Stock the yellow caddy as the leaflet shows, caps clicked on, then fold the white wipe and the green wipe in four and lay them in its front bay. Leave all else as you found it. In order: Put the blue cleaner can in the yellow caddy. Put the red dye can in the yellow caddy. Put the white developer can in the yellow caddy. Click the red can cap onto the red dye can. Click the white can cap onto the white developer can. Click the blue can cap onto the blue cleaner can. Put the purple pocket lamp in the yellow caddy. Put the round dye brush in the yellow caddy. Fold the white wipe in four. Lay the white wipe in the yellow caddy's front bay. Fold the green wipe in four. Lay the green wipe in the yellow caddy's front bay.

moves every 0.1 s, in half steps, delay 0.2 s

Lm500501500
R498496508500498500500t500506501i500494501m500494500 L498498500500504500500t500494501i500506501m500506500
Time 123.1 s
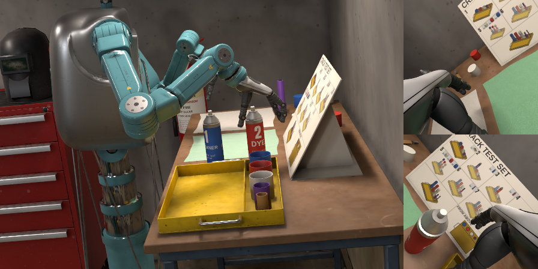C515 R528612678500600500599500515096t515488623i521606624m504606625e449589635 L506613778500600500401500485096t515512623i521394624m504394625e446614812

R495492519500496500500t500511501i500489501m500488500 L494496501500508500500t500489501i500511501m500512500
R490482541500492500500t500511501i500488501m500488500 L489494502500516500500t500488501i500512501m500512500
R484474564500488500500t500512500i500489500m500488500 L483490502500526500500t500488500i500511500m500512500
R480470584500484500500t500506501i500497500m500498500 L479488503500534500500t500494501i500503500m500502500e499500529
R477470593500482500500t501520500i500488500m500494500 L475486500500536500500t501480500i500512500m500506500e506494543
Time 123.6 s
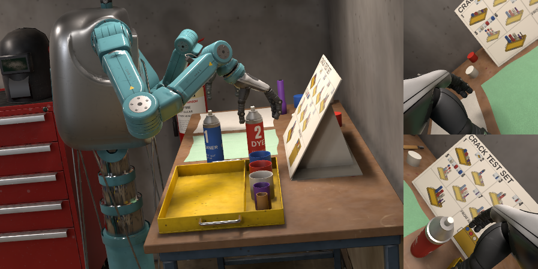C515 R527610684500600500598500519079t515499624i521593626m504594625e451589635 L505611778500600500400500494078t515500625i521407626m504406625e445615813

R476474597500480500500t500502500i500498500m500497500 L477486501500536500500t500498500i500502500m500503500e512490552
R476480599502480500500t500510499i500493500m500495500 L477486503500538500500t500491499i500506500m500505500e514486553
R475484601502480500500t499493499i500504500m500499500 L477486503500538502500t499507499i500496500m499500500e514484553
R475484601500480500500 L477486501500538502500m500499500e514482553
R476482599500480500500t500493500m500501500 L477486501500538500500t500507500e512478552
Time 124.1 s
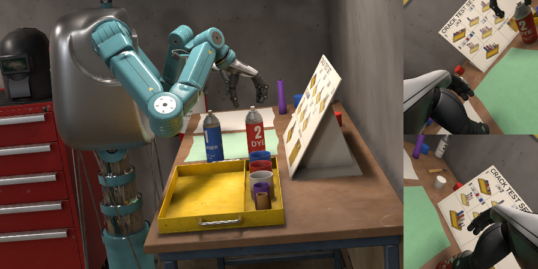C515 R521603709500600500594500535057t515513625i521584626m504587625e465593646 L498608778501600501404500527057t515487625i521416626m504413625e447613824

R476482599500480502500 L479486503498536500500e512478552
R478482600502480500500e558488566 L479486501498536501500e512474552
R475484601502480500500e559470555 L479488501500538502500e511472550
R476484597502480500500e552468556 L477486501500538502500e511468550
R478486591500482500500e547468559 L477486501500538502500e509468549
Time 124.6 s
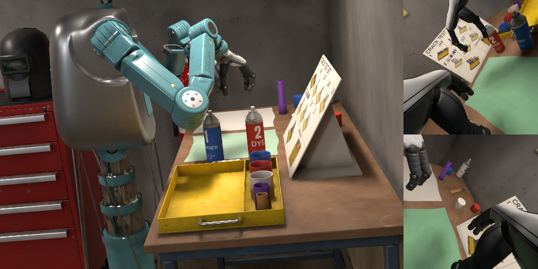C515 R514598738500600500585500553067t515506624i521588626m504588625e483593667 L492604778500600500420500560067t515494624i521412626m504412625e451606840

R482488574500484500500e538472548 L479488503500536500500e507472541
R488492551502490500500e523482534 L479488501500536500500
R493496527502494500500 L477486501498538501500
L477486501498538501500
L477486501500538500500
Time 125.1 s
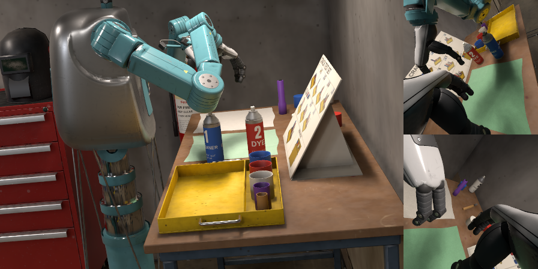C515 R510596755500600500578500562067t515506625i521588626m504588625e491587678 L486600779500600500445500584067t515494624i521412626m504412625e453599849

L477486501500536500500
L477486501500536500500
L477488503500536500500e512474519
L481490502501528502500e513472522
L487492501501518502500
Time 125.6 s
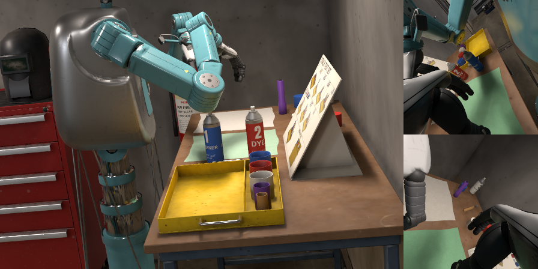C515 R510596755500600500578500563067t515506625i521588626m504588625e491587678 L480597779501600500476500597067t515494624i521412626m504412625e455596852

L492496500500510500500
hold
L500500500
L500500500500500502500
hold
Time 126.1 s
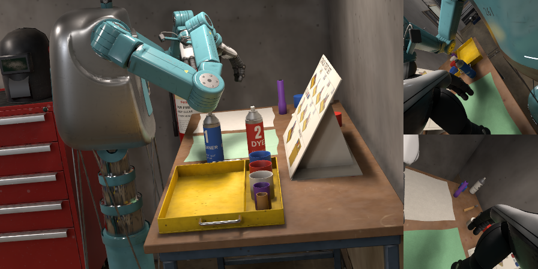C515 R510596755500600500578500563067t515506625i521588626m504588625e491587678 L478596779501600500485500599067t515494624i521412626m504412625e456593854

L500500500
B500500499
B501499493
B503496483
R500500500 B506494471
B508492459
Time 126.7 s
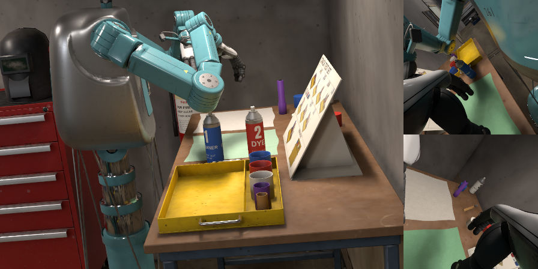C515 R510596753500600500579500561067t515506625i521588626m504588625e490587676 L479596778500600500486500599067t515494624i521412626m504412625e459593852

B509490449
B511488441
B512486435
B513485429
B513485426
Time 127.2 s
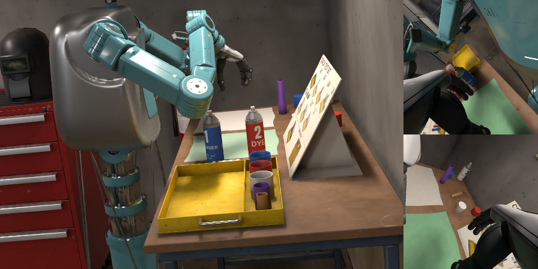C515 R514596733500600500588500548067t515506625i521588626m504588625e483587661 L487596762500600500502500600067t515494624i521412626m504412625e478593839

B513484424
B513484424
B513485426
B513486430
B512487435
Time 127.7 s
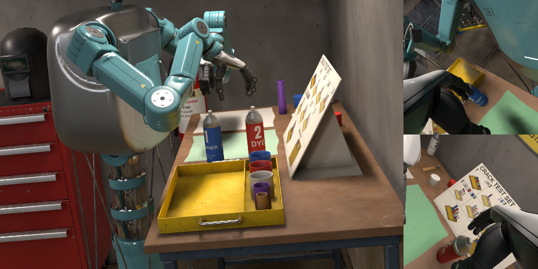C515 R512596696500600500598500522067t515506625i521588626m504588625e462587635 L494596731500600500530500595067t515494624i521412626m504412625e507593808

B510488442
B508490451
B507492461
B505494472
B503497484
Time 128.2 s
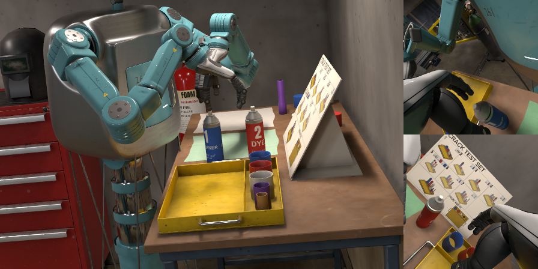C515 R502596666500600500600500498067t515506625i521588626m504588625e439587619 L493596705500600500552500586067t515494624i521412626m504412625e524593776

hold
hold
hold
hold
hold
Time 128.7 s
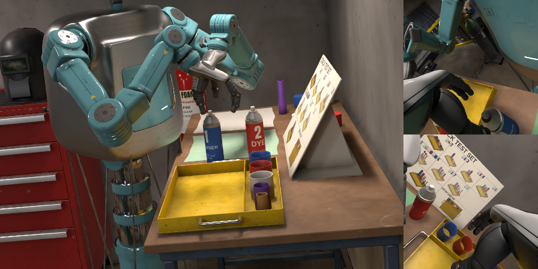C515 R499596660500600500600500492067t515506625i521588626m504588625e433587616 L492596699500600500556500583067t515494624i521412626m504412625e527593768

hold
L500514500
L500530500
L500550500
L500566498t500497500i500501500m500503500
